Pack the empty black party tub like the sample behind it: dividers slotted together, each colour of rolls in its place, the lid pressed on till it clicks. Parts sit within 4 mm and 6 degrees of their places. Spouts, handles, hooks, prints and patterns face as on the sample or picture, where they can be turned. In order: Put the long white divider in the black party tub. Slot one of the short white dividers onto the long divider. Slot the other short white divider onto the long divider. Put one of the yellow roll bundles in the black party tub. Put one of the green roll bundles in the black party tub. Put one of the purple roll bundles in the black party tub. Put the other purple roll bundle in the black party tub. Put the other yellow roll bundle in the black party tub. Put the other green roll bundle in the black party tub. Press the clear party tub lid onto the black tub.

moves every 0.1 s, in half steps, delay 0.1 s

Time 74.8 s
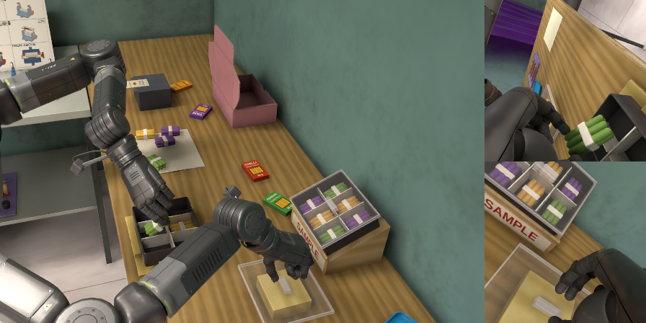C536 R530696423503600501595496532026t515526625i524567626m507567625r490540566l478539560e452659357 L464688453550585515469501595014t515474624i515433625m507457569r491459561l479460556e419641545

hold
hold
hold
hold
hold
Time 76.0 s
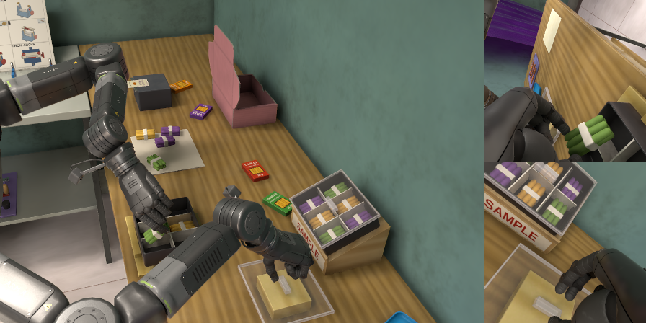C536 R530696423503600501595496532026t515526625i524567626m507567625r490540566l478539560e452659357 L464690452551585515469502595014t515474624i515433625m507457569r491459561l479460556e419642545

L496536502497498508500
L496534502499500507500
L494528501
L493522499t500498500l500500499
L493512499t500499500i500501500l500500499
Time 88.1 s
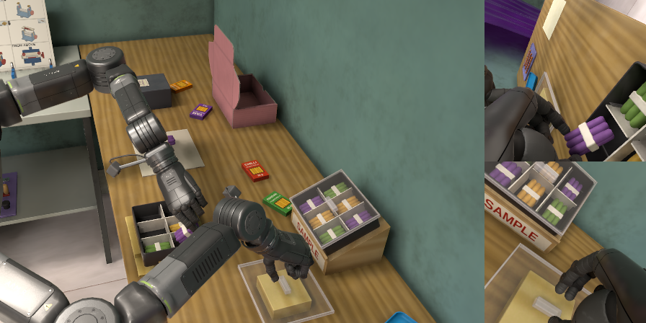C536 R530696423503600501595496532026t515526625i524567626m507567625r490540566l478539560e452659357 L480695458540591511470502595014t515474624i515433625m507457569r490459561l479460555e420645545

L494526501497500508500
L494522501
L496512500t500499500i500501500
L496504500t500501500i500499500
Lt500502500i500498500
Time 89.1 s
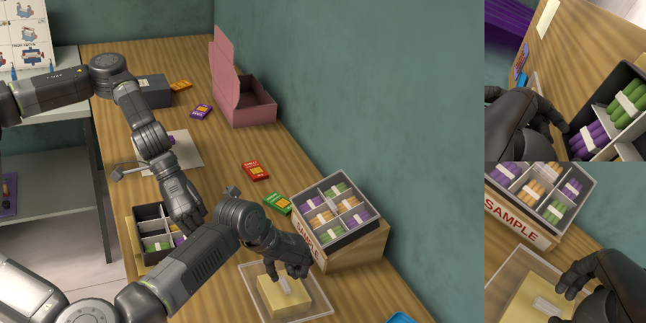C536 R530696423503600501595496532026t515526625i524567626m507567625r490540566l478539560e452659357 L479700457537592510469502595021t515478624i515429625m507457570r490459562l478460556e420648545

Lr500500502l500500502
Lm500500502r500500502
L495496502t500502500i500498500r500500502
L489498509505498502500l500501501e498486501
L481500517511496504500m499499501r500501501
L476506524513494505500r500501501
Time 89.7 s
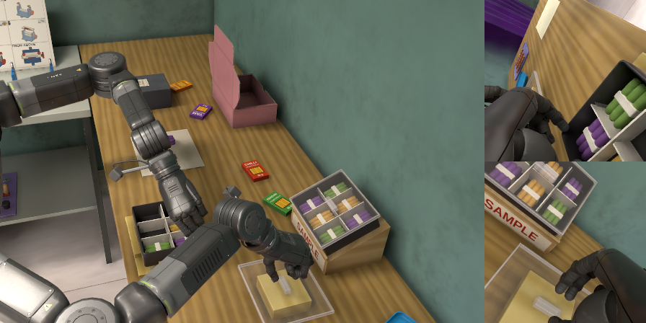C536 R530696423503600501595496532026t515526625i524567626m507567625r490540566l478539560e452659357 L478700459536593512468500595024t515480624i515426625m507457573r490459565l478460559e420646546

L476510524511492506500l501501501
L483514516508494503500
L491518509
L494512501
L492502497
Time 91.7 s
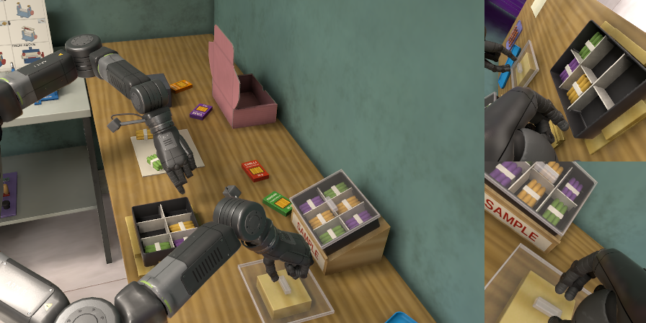C536 R530695423503600501595496532026t515526625i524567626m507567625r490540566l478539560e452659357 L468694499522597513464496593025t515481624i515426626m506456574r490460566l479461560e396647572

L483506604493498510500e441522539
L484506606493498510500e443524534
L483506604493498510500e449520527
L482504602493498510500e452514521
L481504605493500510500e462512517
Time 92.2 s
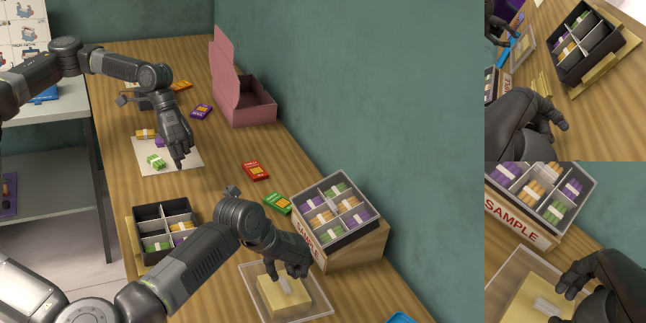C536 R530696423503600501595496532026t515526625i524567626m507567625r490540566l478539560e452659357 L463696527513599506462499593025t515481624i515426626m506456574r490460566l479461560e381652580

L482504602495500509500e464512514
L483508604495498509500e470512511
L484502601493498510500e481506506
L480508603493498510500e489508505
L484506597495498509500
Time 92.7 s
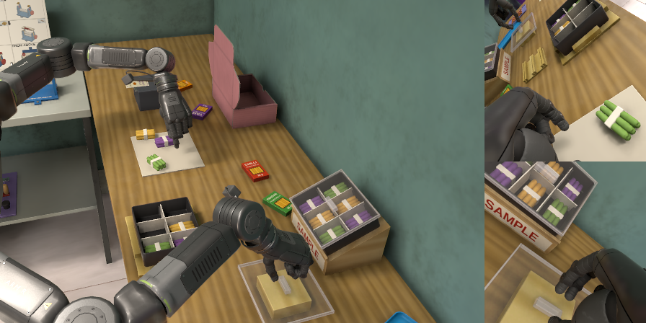C536 R530696423503600501595496532026t515526625i524567626m507567625r490540566l478539560e452659357 L459698554505600500461502592025t515481624i515426626m506456574r490460566l479461560e373655583

L484510588495498509500
L489514564
L492520536
L496514515
L497504503
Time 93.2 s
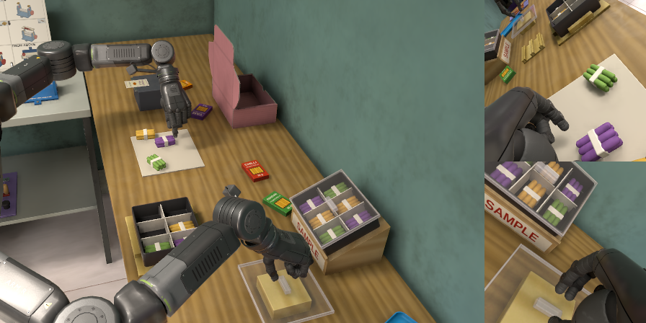C536 R530696423503600501595496532026t515526625i524567626m507567625r490540566l478539560e452659357 L456703569501600497460503592025t515481624i515426626m506456574r490460566l479461560e373657583

hold
hold
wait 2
L498498496
hold
hold
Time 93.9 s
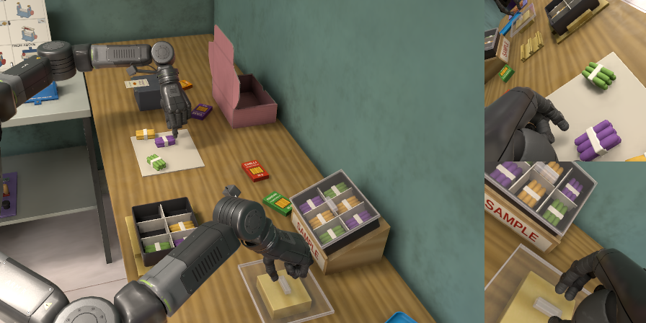C536 R529696423503600501595496532026t515526625i524567626m507567625r490540566l478539560e452659357 L456703569501600498460503592025t515481624i515426626m506456574r490460566l479461560e373657583

L499498498
hold
L499500498
L497510499
L497522499
L500526500
L500522500500500500500t500497500i500505499
L499514498t500495500i500507499
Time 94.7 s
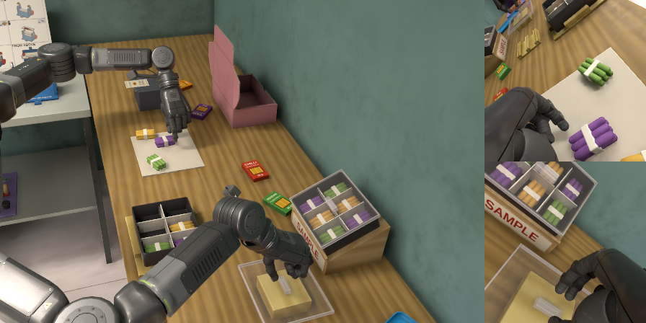C536 R529696423503600501595496532026t515526625i524567626m507567625r490540566l478539560e452659357 L457708569501600498460503592025t515480624i515426626m506456574r490460566l479461560e374659583

L497506499i500506500
Lt500496500i500504500
Lt500496500i499502500
Lt500499500i500502500
Lt501497499i501505499m500500498r500500498l500499498
L499494498m501500497r500500497
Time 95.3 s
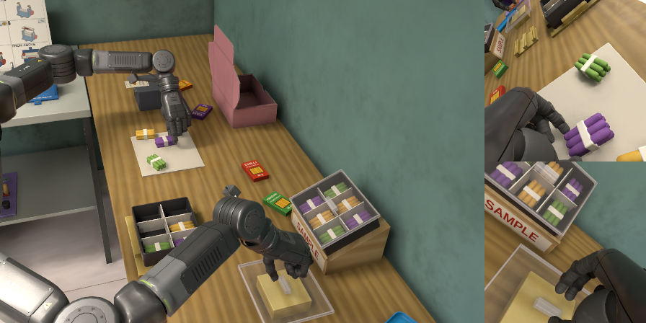C536 R529696423503600501595496532026t515526625i524567626m507567625r490540566l478539560e452659357 L456709569501600498460503592017t515475624i515431626m506456574r490460565l479461559e374660583

L499478498t500496499i500506499m501500497r500500497l501500497
L498456496t500495499m500500497r500499498l500500498e502480499
L498432486501500497500m500500497r500499498l500499498e498470501
L498420470502502495500
L496440441502502490500
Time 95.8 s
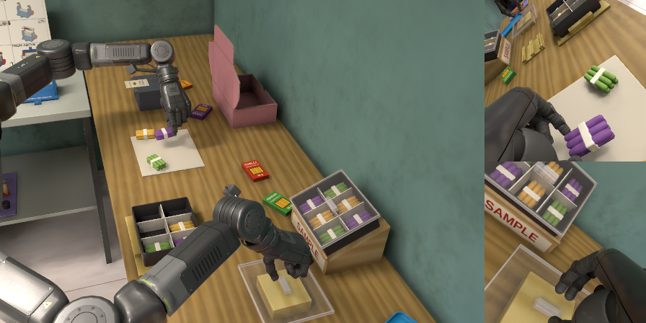C536 R529696423503600501595496532026t515526625i524567626m507567625r490540566l478539560e452659357 L456697566503600498461503592015t515475624i515433625m507456569r490459562l479460556e373655584

L496466412505502487500
L495484399508502483500
L495488395507502482500e488494503
L495490395505502482500e492488501
L495490395505502482500
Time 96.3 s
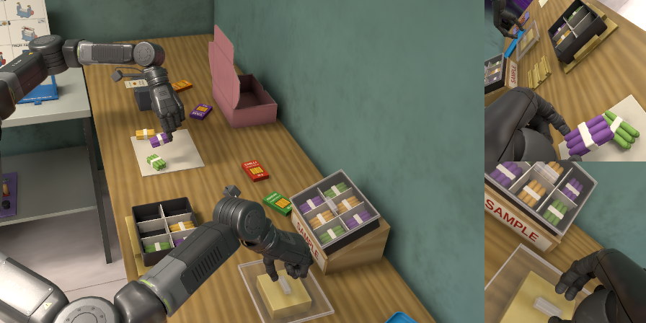C536 R529696423503600501595496532026t515526625i524567626m507567625r490540566l478539560e452659357 L456692541517598504463503593015t515474624i515434625m507456568r490459561l479460556e368653585

L495488395507504482500
L495490395507504482500
L498488396504502481500
L496490397505502482500
L495490395507504482500e549478483
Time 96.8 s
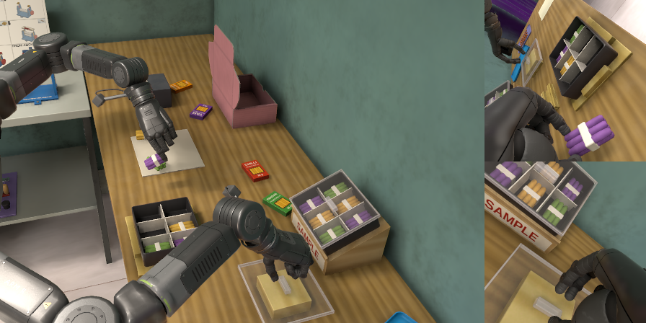C536 R530696423503600501595496532026t515526625i524567626m507567625r490540566l478539560e452659357 L456689513534594510465503594014t515474624i515434625m507456568r490459561l479460556e375650582

L495490395507504482500
L494490398505502482500
L494490398505502482500
L496492401505502482500
L495494410506502484500
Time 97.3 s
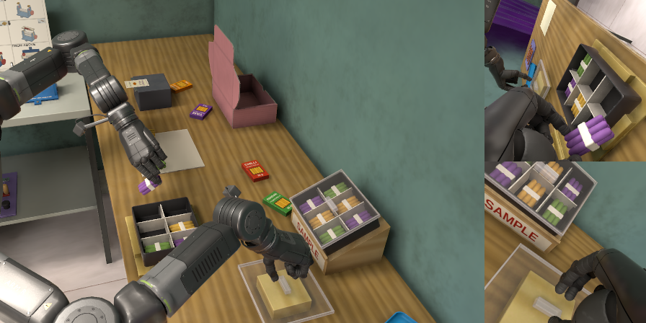C536 R530696423503600501595496532026t515526625i524567626m507567625r490540566l478539560e452659357 L455687486549586514469502595014t515474624i515434625m507456568r490459561l479460556e393645573

L496504436504502489500
L498514461501502493500e534506474
L498514486e513502490
L497504497499500498500e505504496
Le500502500
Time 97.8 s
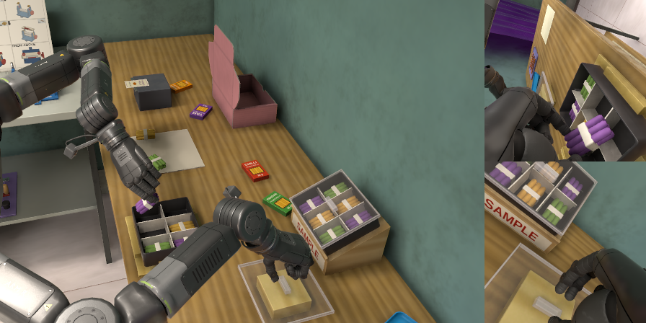C536 R530696423503600501595496532026t515526625i524567626m507567625r490540566l478539560e452659357 L455689476554583515470502595014t515474624i515434625m507456568r490459561l479460556e401646567

hold
L498500501
L499514503499498503500
L498528505498498505500t499496500i501504499r500500499l500500499
L496534506496500506500
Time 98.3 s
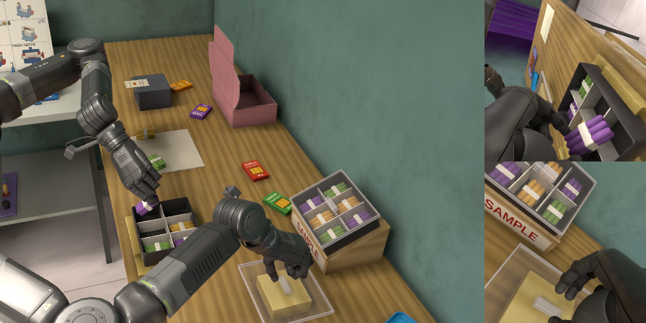C536 R530696423503600501595496532026t515526625i524567626m507567625r490540566l478539560e452659357 L455692476552584515469502595014t515474624i515434625m507456568r490459561l478460555e402648567

L495532504497500503500
L494528501
L493522499t500497499i500503499
L496514500t500499500i500501500
Lt500501500i500499500
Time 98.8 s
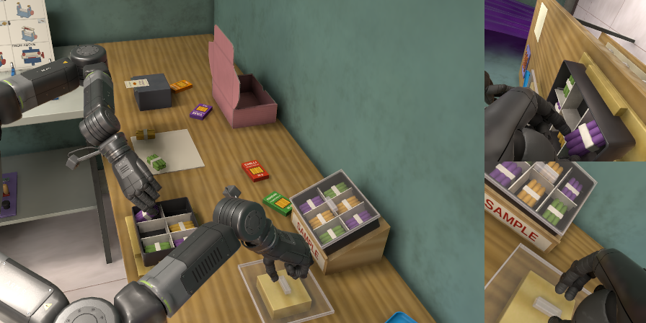C536 R530696423503600501595496532026t515526625i524567626m507567625r490540566l478539560e452659357 L454700477551585514469503595014t514474624i515434625m507456568r490459560l478460555e401653568

L498498501t500501500i500499500
Lt500502500i500498500
L498494501t500503500i500497500
L498494501t500504500i500496500
Lm500500501r500500501l500500501
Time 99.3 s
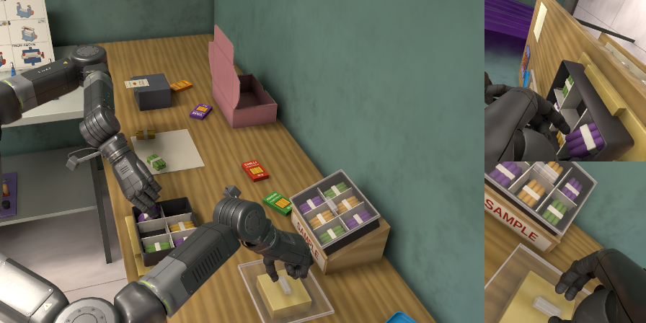C536 R530696423503600501595496532026t515526625i524567626m507567625r490540566l478539560e452659357 L454699477551585514469503595020t514478624i516430625m507456568r490459560l478460555e401653568

Lt501502500i500497500m500500503r500500502l500501502
Lt501500500m500500504r500500503l501502503
Lm500500504l501501503
Lr500500502
Lr500500502
L496498502l500500501
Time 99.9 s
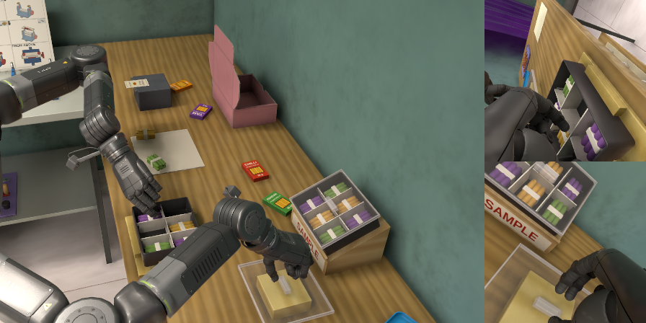C536 R530696423503600501595496532026t515526625i524567626m507567625r490540566l478539560e452659357 L454699477551585514469503595023t514479624i516427625m507456574r490459565l479461559e402653568

Lr500500502l500500501
L497498503
hold
Lm500500501
hold
L495498504500498504500t501501500i500499500
L491496510502496510500
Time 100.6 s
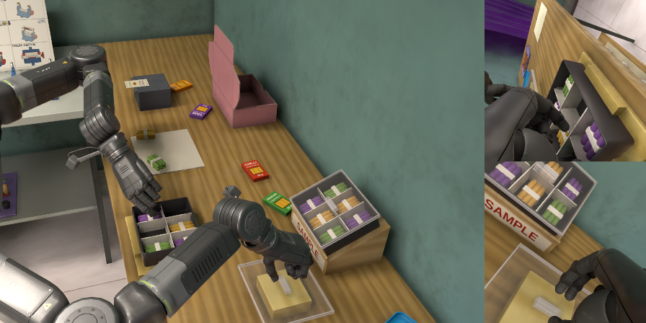C536 R530696423503600501595496532026t515526625i524567626m507567625r490540566l478539560e452659357 L454699477549586514468503595023t515479624i516427625m507456574r490459566l479461559e401652568

L487496519505496515500
L484496527505496522500t500501500
L484502527505496522500
L487510519505496515500
L491518510502498510500
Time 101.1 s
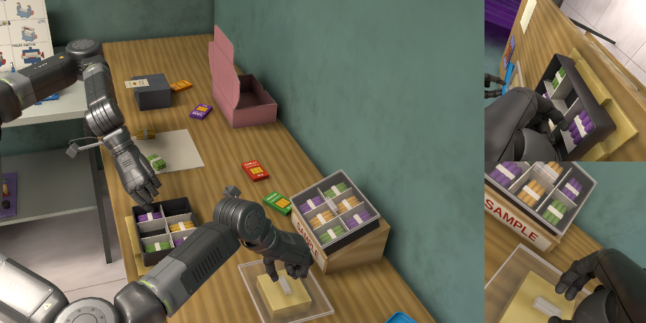C536 R530696423503600501595496532026t515526625i524567626m507567625r490540566l478539560e452659357 L450700483535592520465493593024t515481624i515426625m507456574r490459566l479461559e399648569

L495520504e502504499
L494516501
L491506500
L489502500i500499500
hold
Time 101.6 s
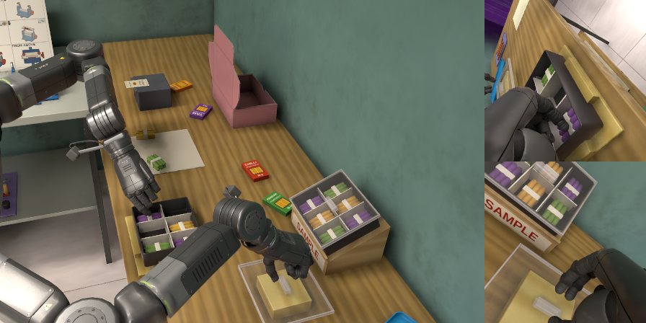C536 R530696423503600501595496532026t515526625i524567626m507567625r490540566l478539560e452659357 L449704483533592520465492593024t515481624i515426625m507456574r490459566l479461559e399649570

hold
hold
L498476501
L498452505
L496442530499500503500
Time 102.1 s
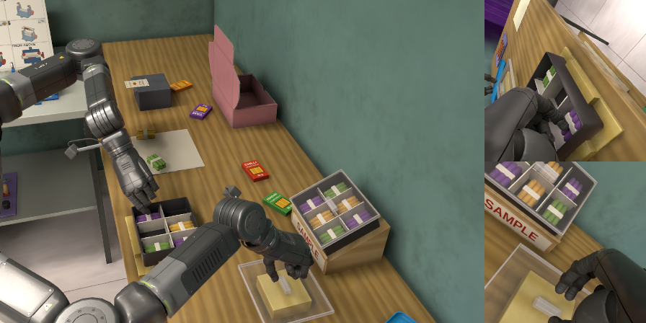C536 R530696423503600501595496532026t515526625i524567626m507567625r490540566l478539560e452659357 L449699484533592520465492593025t515481624i515426625m507456574r490459566l479461559e398647570

L492450561496502506500
L491472589493504510500
L491494607493506510500e410518549
L490506616492506512500e409522542
L489506612492504512500e418522532
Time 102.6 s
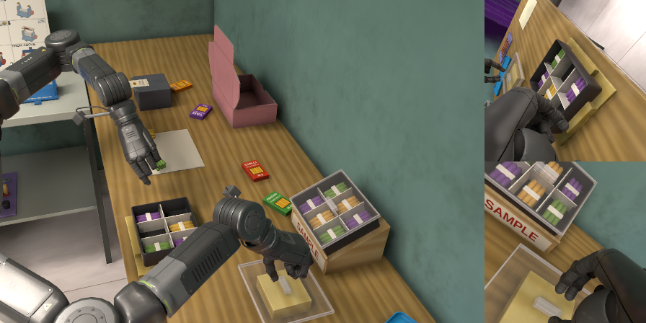C536 R529696423503600501595496532026t515526625i524567626m507567625r490540566l478539560e452659357 L447694507526596514469495595025t515481624i515426625m507456574r490459566l479461559e378648581

L488508610492504512500e429522523
L490506611494506511500e441516515
L489508614495506513500
L489506614495506513500
L489508612494506511500
